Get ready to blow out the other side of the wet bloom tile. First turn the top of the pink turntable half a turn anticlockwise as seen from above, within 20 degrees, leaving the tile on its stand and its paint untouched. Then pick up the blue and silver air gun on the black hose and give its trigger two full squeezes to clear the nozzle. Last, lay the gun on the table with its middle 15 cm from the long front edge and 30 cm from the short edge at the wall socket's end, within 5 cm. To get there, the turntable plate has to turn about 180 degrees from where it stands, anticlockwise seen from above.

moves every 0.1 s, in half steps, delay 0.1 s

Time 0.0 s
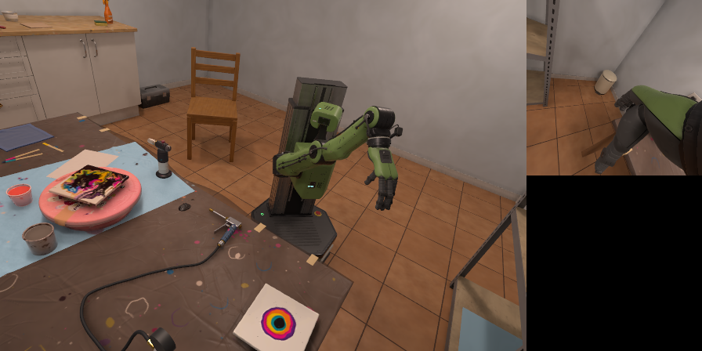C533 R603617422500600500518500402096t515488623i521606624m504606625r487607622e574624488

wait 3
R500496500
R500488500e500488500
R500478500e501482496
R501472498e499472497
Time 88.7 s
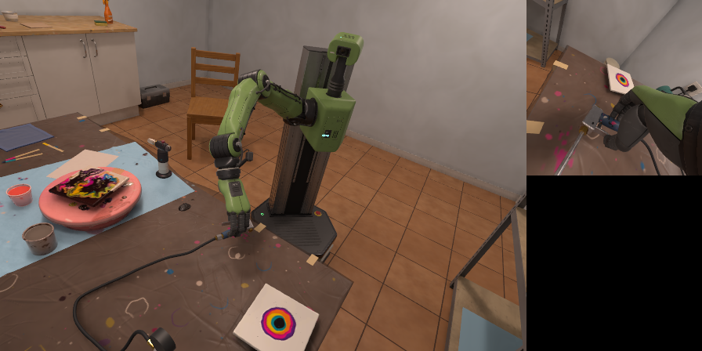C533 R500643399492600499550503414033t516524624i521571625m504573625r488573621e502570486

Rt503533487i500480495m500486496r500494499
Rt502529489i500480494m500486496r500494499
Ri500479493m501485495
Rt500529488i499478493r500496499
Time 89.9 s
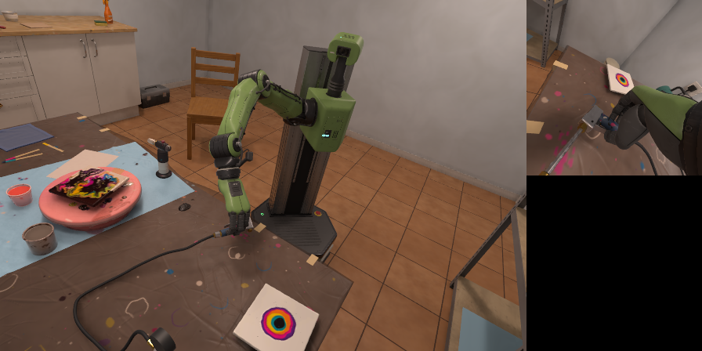C533 R500643399492600499550503414022t518530623i521567625m504567625r487566621e502570486

R504500498500504500500
R506502495498506499500t498532486
R511504491498510499500
R514504487498514496500
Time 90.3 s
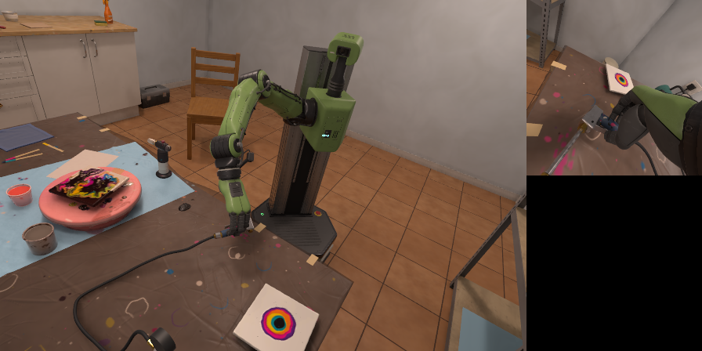C533 R501643398492600498547502412022t517530623i521567625m504567625r487566621e503570486

R517508485495518497500
R521514483493520495500m501486494
R524522483492524494500
R525528481492524494500
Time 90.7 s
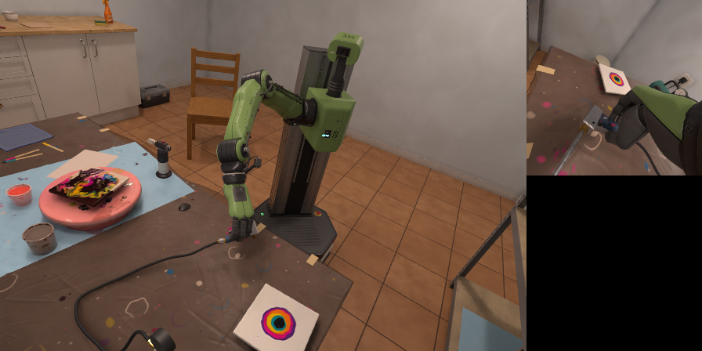C533 R505646394495600496535497406022t516530623i521567625m504568625r487566621e505570484

R524530483492524494500
R522528486492522494500
R517528490493516495500
R515524493494514498500
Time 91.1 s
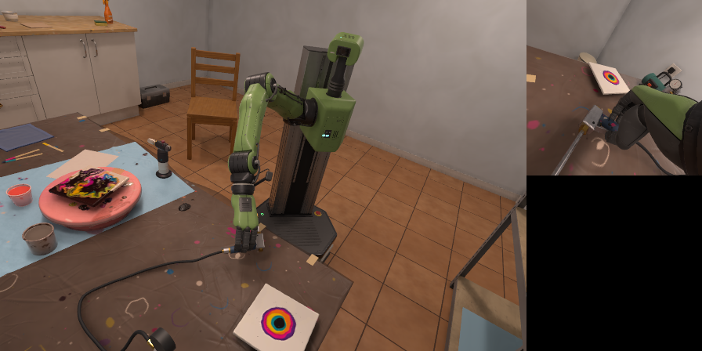C533 R510653391498600490518491402022t516530623i521567625m505568625r487566621e509571481

R511520495496510499500
R507516497498506499500
R504506498498504499500
hold
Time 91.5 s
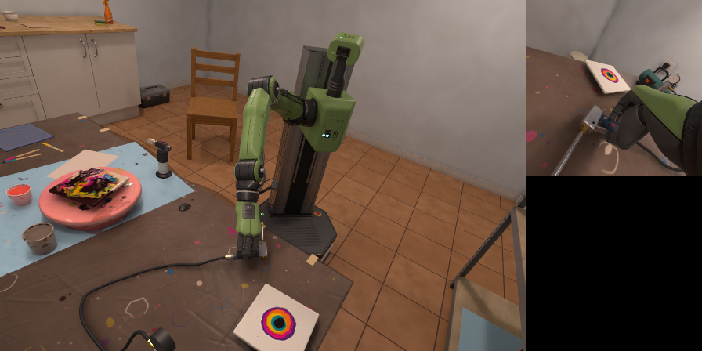C533 R512657389499599488511488401022t516530623i521567625m505568625r487566621e510572480

hold
hold
R500500500
Rt498527489i499484495m500487495
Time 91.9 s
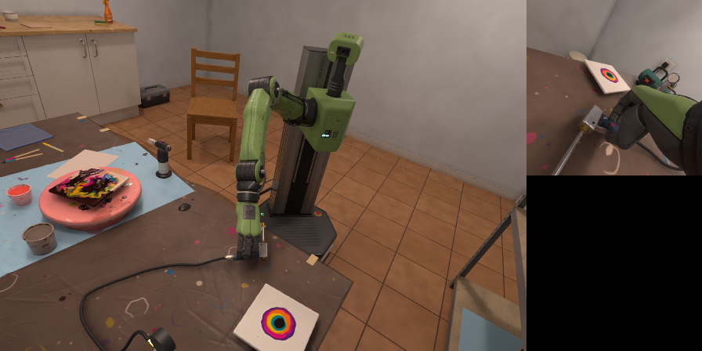C533 R512657389499599487510487401022t516530623i521567625m505568625r487566621e510572480

Rt497522492i499487496m500489495r500498500
R500502500t497518494i499490497m500490496
R500506500500502500500t497516495m500491496
R500508500t497514496i500492498m500492497r501498500
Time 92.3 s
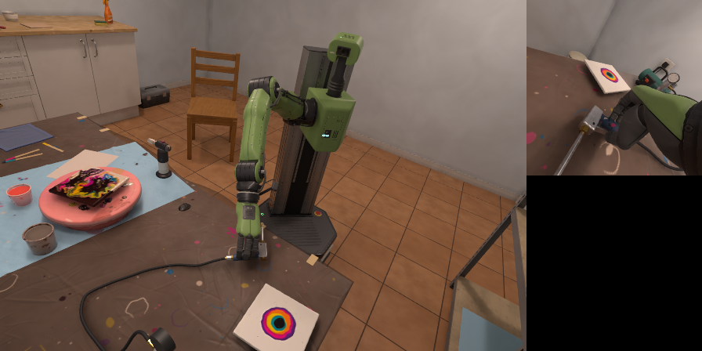C533 R512657389499599487510488401024t515528624i520567625m504568625r487566621e510572480

R499510502498504499500i500493498
R499512502498506499500t498516495m501493497r501499500
R497514501498506499500t499516496i500494499
R498514499t500516496i500495499r500498499
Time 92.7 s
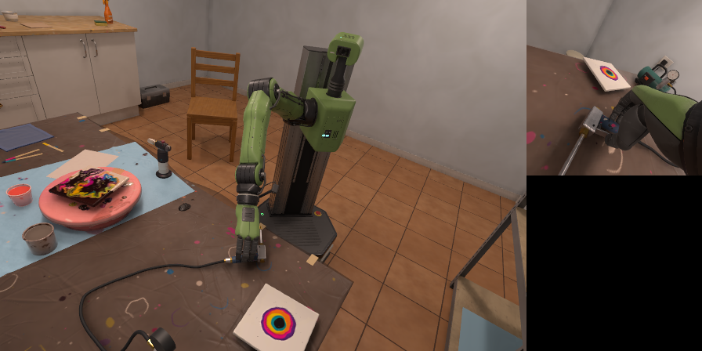C533 R511660389499599487507487401028t513525624i521567625m504568625r488567622e510573479

R500512500498504499500m500493497
R499508502t501516496r500498499
R499506502501502498500
Rr500499500
